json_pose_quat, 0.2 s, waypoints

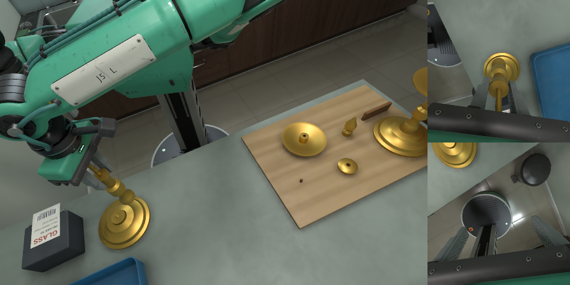R 349 -203 267, 0 1 -100, 0 -100 -1, 110. L 540 -21 248, 0 2 -100, 99 -13 -1, 31. Camera 772 263 642, -59 -9 -80, 3 99 -13
{"right": {"position": [0.349, -0.203, 0.267], "rotation": [0.003, -1.000, 0.000, 0.002], "gripper": 0.110}, "left": {"position": [0.540, -0.021, 0.248], "rotation": [0.007, -0.751, -0.660, -0.004], "gripper": 0.031}}

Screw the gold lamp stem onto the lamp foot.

{"left": {"position": [0.547, -0.068, 0.229], "rotation": [0.002, -0.722, -0.692, -0.003], "gripper": 0.000}}
